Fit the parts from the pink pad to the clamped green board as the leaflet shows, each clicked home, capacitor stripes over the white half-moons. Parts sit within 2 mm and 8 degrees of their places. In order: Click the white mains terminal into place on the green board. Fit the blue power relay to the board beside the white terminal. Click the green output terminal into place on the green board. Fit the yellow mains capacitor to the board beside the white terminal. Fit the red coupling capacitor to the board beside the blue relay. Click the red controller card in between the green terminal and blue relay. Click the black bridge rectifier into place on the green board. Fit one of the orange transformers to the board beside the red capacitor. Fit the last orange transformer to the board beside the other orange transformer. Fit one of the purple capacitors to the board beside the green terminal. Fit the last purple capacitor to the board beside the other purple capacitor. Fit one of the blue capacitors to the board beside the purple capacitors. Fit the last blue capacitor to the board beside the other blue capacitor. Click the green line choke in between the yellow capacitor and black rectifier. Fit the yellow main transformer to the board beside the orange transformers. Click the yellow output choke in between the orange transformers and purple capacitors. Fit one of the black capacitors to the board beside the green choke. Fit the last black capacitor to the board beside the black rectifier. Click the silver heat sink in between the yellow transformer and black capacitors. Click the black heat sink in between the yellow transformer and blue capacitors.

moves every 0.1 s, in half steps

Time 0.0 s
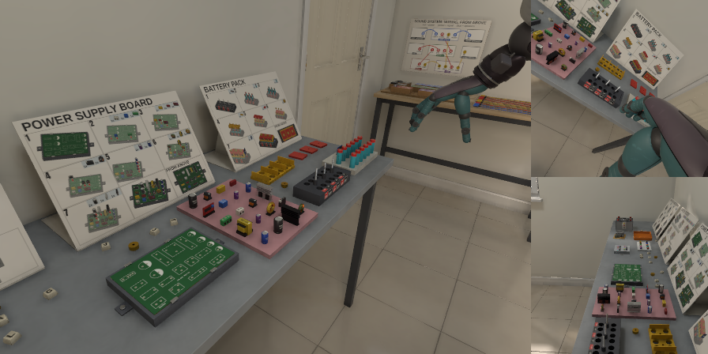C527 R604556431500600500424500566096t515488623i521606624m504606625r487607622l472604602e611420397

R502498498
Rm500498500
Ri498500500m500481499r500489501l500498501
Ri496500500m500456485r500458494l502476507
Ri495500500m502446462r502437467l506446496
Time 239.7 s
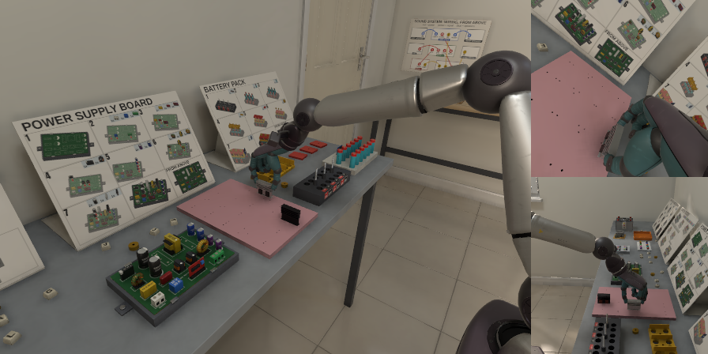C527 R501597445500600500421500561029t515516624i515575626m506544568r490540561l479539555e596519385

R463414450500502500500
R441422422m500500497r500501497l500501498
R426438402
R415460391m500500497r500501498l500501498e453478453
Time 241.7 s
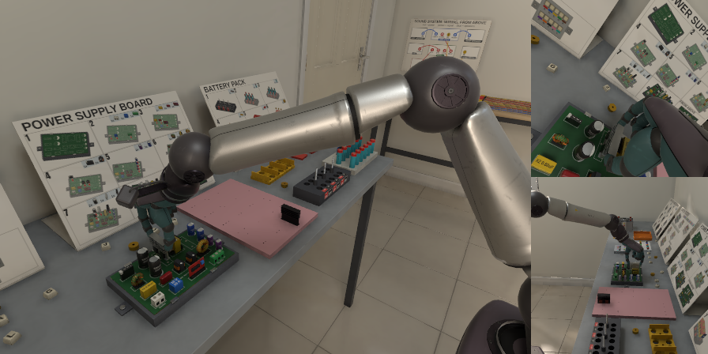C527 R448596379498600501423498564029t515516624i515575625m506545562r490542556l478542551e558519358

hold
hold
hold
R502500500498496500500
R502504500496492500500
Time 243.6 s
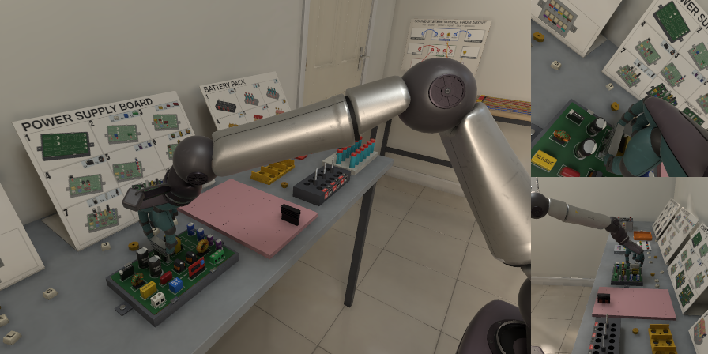C527 R449599379498600499421499561029t515516624i515576625m506545562r490542556l478542551e558520360

hold
R502502500t501517498i503483497r500501500
R502504500t502526495i504474493m500500501l501500501
R504508500t502529493i504471491
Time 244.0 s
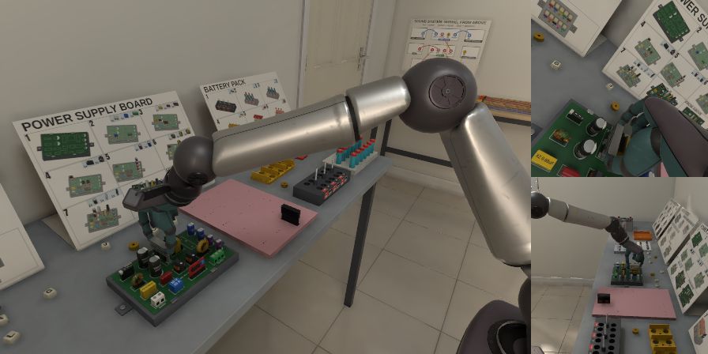C527 R449599379498600499421499561029t515516624i516575625m506545563r490543556l478542551e558520360

R504512500500502500500t502530493i503470491
R504516500
R504518498m500500499
hold
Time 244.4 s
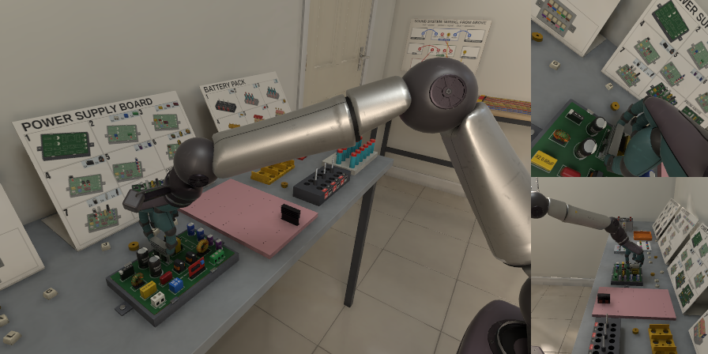C527 R449599379497600500422498562029t514516624i516574625m506545563r490543556l478542551e558520359

hold
Rt504531492l500500499
R506516500
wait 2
R504506500t503523496i502477495
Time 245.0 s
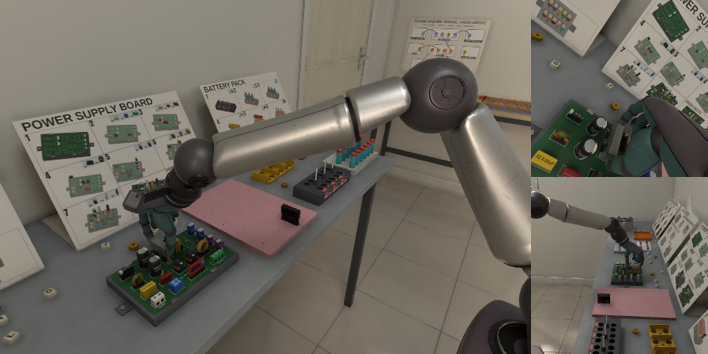C527 R449599379497600500421498562028t514517624i516575625m506545562r490543556l478542550e558520359

R502496500t501508499i500492499
R506482502t500499500i500501500
R514466507
R544456523t500498500i500501500
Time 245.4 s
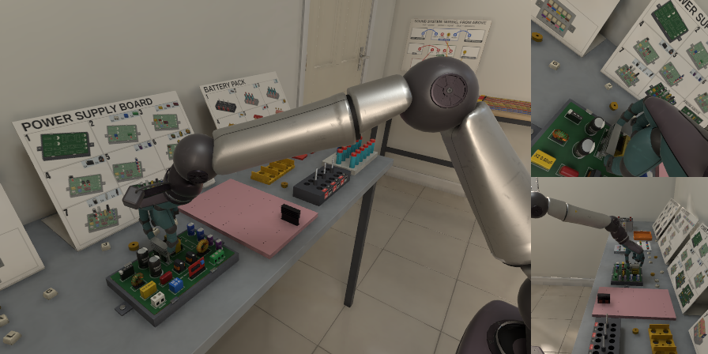C527 R450597380498600499421499562031t514515624i516578626m506545562r490543556l478542550e559519359

R573454540500500500500t500496500i500503500e567462512
R599466552t500494500i500506500m500499505r500500503l500500503e583456515
R612478559i499505500m500498507r500498506l500499503
R618486563i499503500m500498507r500499504l501498506
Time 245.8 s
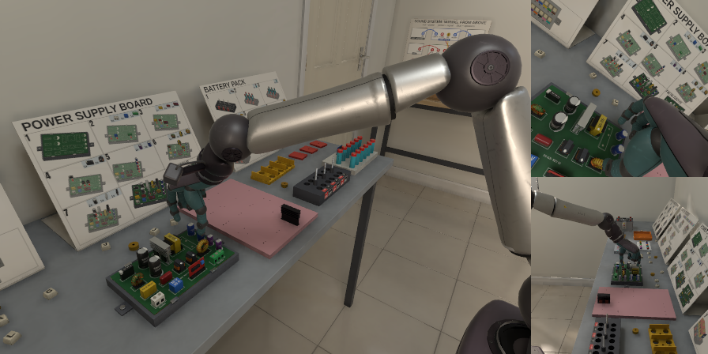C527 R464592388498600499421499562038t514510624i515583626m506543568r490542560l478541553e571513361

R620492563500498498500m500500506r500497504l500499503
R622496564t501500500m500501505r500498504l501498503
R622498564l501499503
R622500566
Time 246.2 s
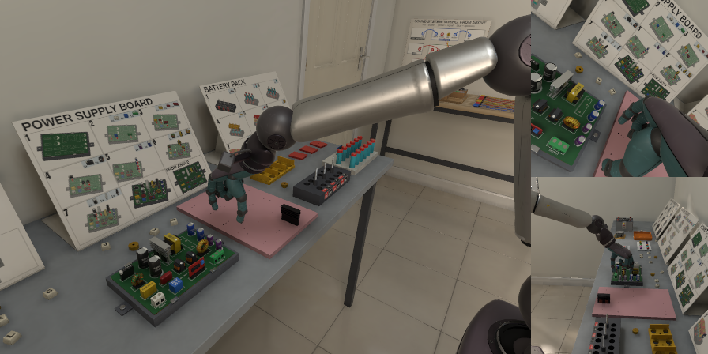C527 R483591398499600500421499561039t515509624i515584626m506544574r490539565l479539558e585507360

R622500566r500501501
R622502566500500498500r500501501l500500501e580484495
R622502564
R620506563500498498500
